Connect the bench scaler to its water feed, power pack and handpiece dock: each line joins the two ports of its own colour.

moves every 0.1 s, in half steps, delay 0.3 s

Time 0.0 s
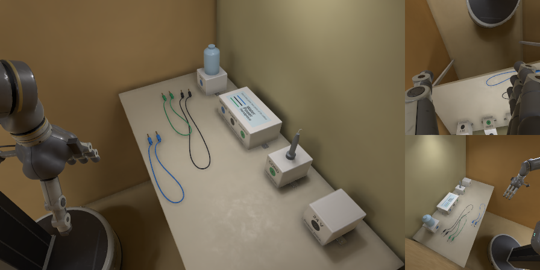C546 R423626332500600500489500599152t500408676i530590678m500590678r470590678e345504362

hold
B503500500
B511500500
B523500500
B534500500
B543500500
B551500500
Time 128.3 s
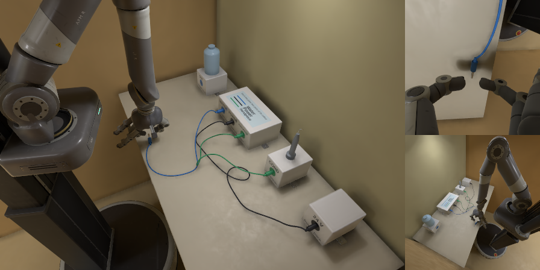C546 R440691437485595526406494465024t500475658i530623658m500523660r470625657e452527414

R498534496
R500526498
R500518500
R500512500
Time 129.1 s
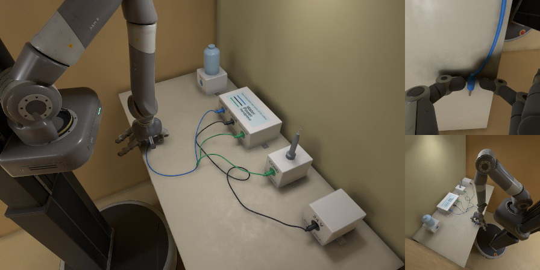C546 R438703436487596526405495469024t500476657i530623658m500523660r470625657e455539428

Rt500504501i500501499m500495500
R498504498
Rm500495500
Rt500503501m500495500
Rm500495500
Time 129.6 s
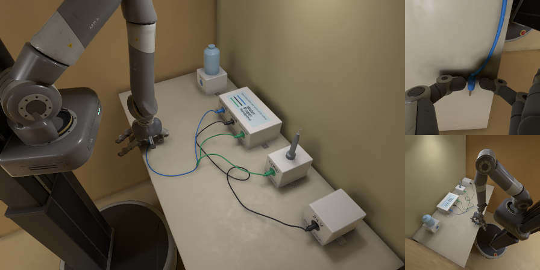C546 R439703436487596526405496469022t500477657i530623658m500522660r470625657e455539428

Rt500502501m500495500
Rt500499501m500499500
R498502500t500506497i500500499m500489493r500497502
Rt500513492i500497502m500477484r500494505
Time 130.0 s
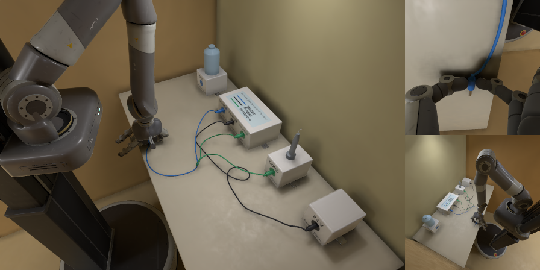C546 R439703436487596526405496469012t500480657i530623659m500515660r470625657e455539428

Rt500519488i500494505m500470477r500493506
Ri500494505m500472480r500492506
Rt500520488i500495504m500470479r500492506
Rt500517490i500495504m500474483r500492506
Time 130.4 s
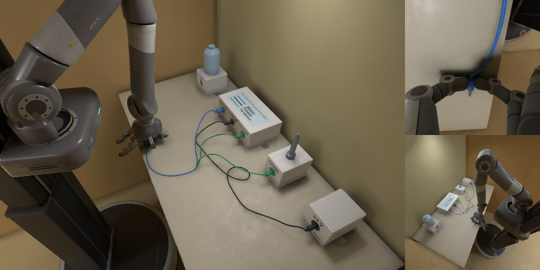C546 R438703436487596526405495469007t500481656i530617664m500512658r470621660e455539428

R500494502t500514493i500492505m500478487r500492505
R504484504t500512494i500494504m500481489r500492505
R511470511t500509495m500486492r500492505
R520456520t500509495i500503498r500492505
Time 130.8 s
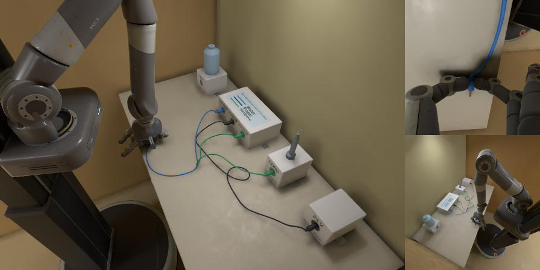C546 R438703436487596526405495469007t500482657i530610669m500512659r470611668e455539427

R528450533500506502500i500504497m500486492r500492504
R531452545500516502500t500510494m500484491r500495502
R532458555500524502500i500504497r500497501
R529466563500530502500r500497501
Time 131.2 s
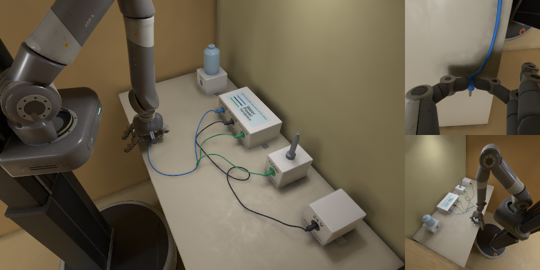C546 R441696440487596526405495470007t500482657i530603673m500512659r470601674e453529417

R526472570500536500500t500512493i500506496m500481489
R520476572500536502500t500514492m500478487
R514478575500536502500t500516490m500475484
R514482575500536502500t500518489m500473481
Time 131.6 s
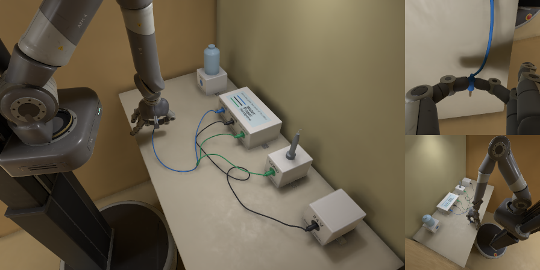C546 R448688451490596528401494486007t500482657i530601674m500512659r470597675e453525409

R510484577500536500500t500520487m500470478
R508488578500536500500
R508490578500536500500t500521486m500468477
R510492577498536500500
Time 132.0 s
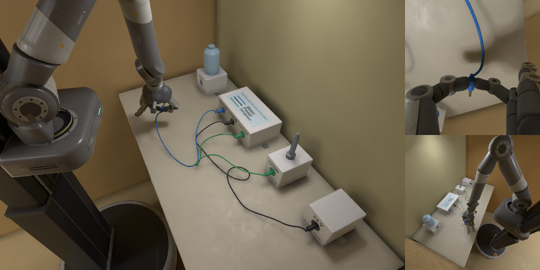C546 R452683467497596529401493514006t500482657i530602674m500512659r470595676e449524413

R512496577498536500500
R512502577500536500500
R516508575500534500500
R524512572500536500500
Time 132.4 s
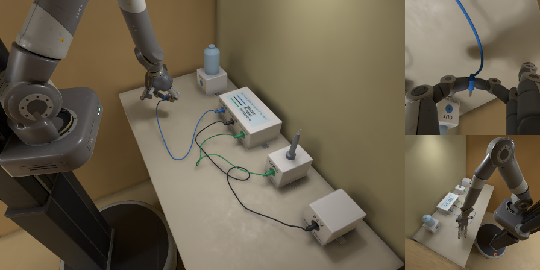C546 R454681484505596528409492542006t500482657i530602674m500512660r470595676e441525425

R531520567500536500500
R539528562500536500500
R546532553500536500500
R553532545500536500500
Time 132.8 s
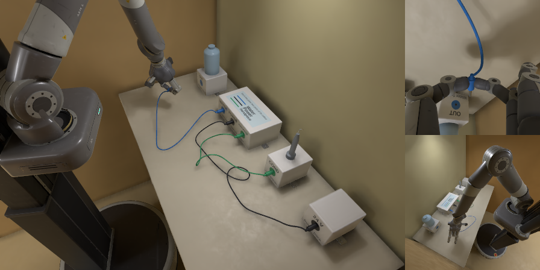C546 R458683501511596525425492565006t500482657i530602674m500512660r470595676e435530437

R556526536500532500500
R553518529502526500500
R544510519502516500500
R532504513
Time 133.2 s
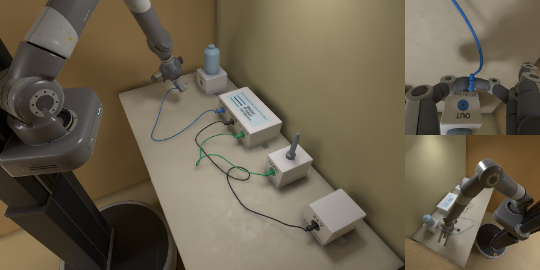C546 R469690514517597519449492585006t500482657i530602674m500512660r470595676e435544449

R519500508t500520487m500470479r500499501
R508500503t500517489i500503498m500474483r500495502
R502500500t500514492i500501499m500479488r500492503
Rt500511494i500502499m500484492r500495502
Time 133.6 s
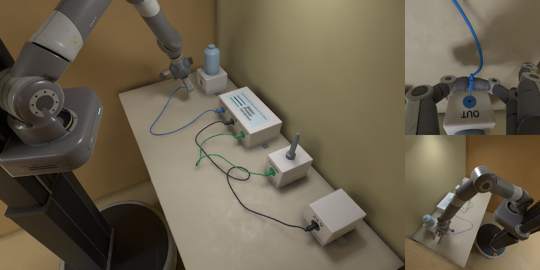C546 R477692518519597518458492590006t500482657i530602674m500512660r470595676e438548450

Ri500505497m500485492r500499500
R504498502i500507496r500503499
R510500503r500504498
R515502504
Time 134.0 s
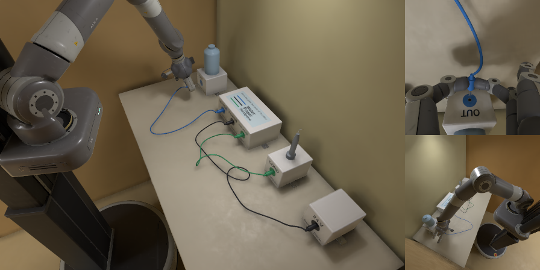C546 R479692519519596518457491590006t500482658i530599675m500512660r470589679e439548450

R517500506i500503498r500503499
R515500506
R515500506
R513500507
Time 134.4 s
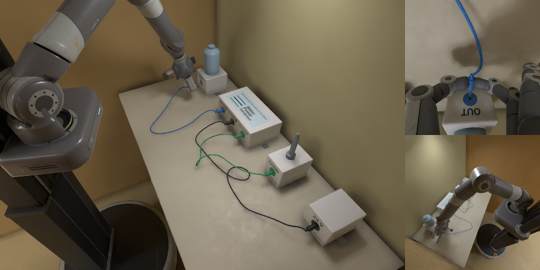C546 R481692520519596518457491590006t500482658i530606672m500512660r470592677e441550450

R513500505
R511500505
R511500505
R510500503t500512493m500483490
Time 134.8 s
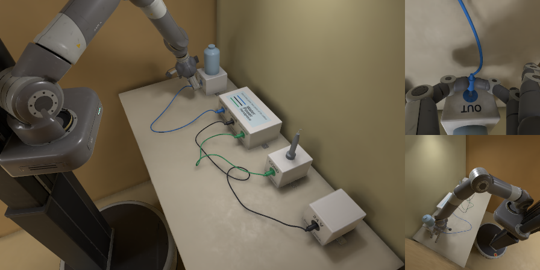C546 R484693521519596518457491590006t500482658i530606672m500512660r470594677e442551450

R515498504t500514492m500480488
R519498508t500516490m500477485
R527498511t500518488m500474482
R525500509t500520487m500471480
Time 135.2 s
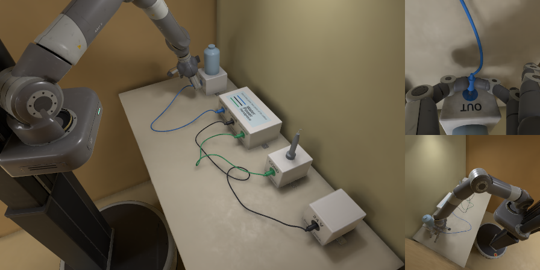C546 R485693522519597518457491590006t500482658i530606672m500512660r470594677e443552450

R532498513t500522485m500469477
R534498515t500521487m500468476
hold
hold
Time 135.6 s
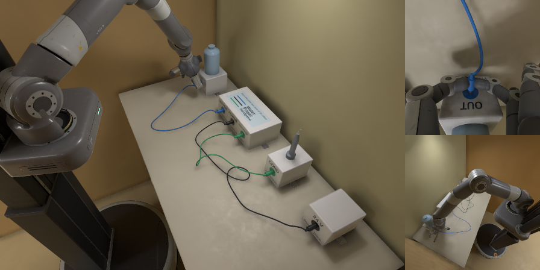C546 R487693523518597518457492590006t500482657i530606672m500512660r470594677e445554450

R515496505t500516491i500501499m500474483
R502496498t500506497i500501500m500490495
R500498496t500499500i500501500m500499500
R498498498t500498500m500502500
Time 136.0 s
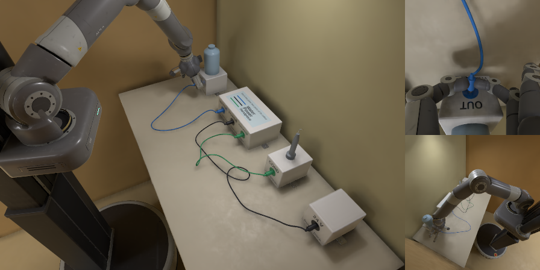C546 R487693523519597518457492590006t500483657i530606672m500512660r470594677e445555450

R494502497t500497499m500502499
R489504493t500496499m500503499
R485504492
R485504492t500498500m500502500
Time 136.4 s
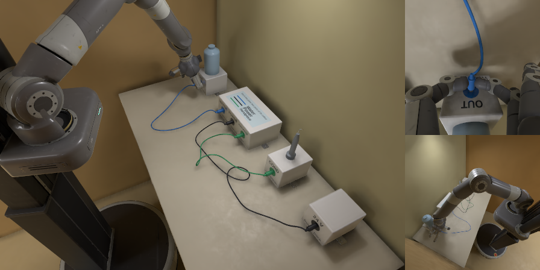C546 R487692522519596519457491590010t500481658i530606672m500514660r470594677e444553450

R489504495t500501500i500502499m500502500r500502499
R498502498t500501501i500508494m500502500r500516492
Ri500514489m500502500r500517491
R500498500r500516490
